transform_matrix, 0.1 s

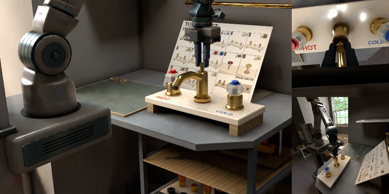R 532 -174 189, 0 1 -100, -2 -100 -1, 18. Base. Camera -557 -961 496, 69 66 -30, 68 -73 -4
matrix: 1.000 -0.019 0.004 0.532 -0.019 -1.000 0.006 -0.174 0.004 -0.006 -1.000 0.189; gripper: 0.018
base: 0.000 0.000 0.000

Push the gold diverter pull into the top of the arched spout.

matrix: 1.000 -0.019 0.004 0.532 -0.019 -1.000 0.006 -0.174 0.004 -0.007 -1.000 0.183; gripper: 0.000
